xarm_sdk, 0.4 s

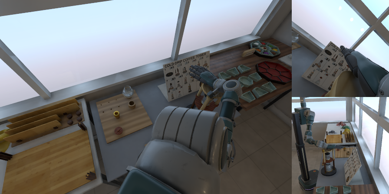R 73 -702 262, 38 -27 -88, 72 -50 47, 28, tips 56 104 74, 26 141 100, 4 153 102, -17 145 97, -40 123 85. Base. Head -61 53. Camera 84 -63 847, 29 -53 -80, -88 -48 0
arm.set_servo_cartesian([73.1, -702.1, 261.8, 151.9, 0.4, 55.0])
arm.set_gripper_position(249)
arm.move_thumb(55.5, 104.0, 74.4)
arm.move_index(26.2, 141.1, 100.1)
arm.move_middle(4.4, 153.2, 102.0)
arm.move_ring(-17.2, 145.0, 97.5)
arm.move_little(-39.9, 122.9, 85.0)
base.move(0.0, 0.0, 0.0)
head.move(-61.3, 52.8)

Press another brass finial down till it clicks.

arm.set_servo_cartesian([73.5, -703.3, 260.0, 151.3, -0.3, 55.0])
arm.set_gripper_position(247)
arm.move_thumb(54.9, 104.1, 74.0)
arm.move_index(26.5, 144.0, 95.9)
arm.move_middle(4.5, 152.6, 102.4)
arm.move_ring(-17.2, 145.1, 97.3)
arm.move_little(-39.7, 122.7, 85.2)
head.move(-61.2, 52.8)
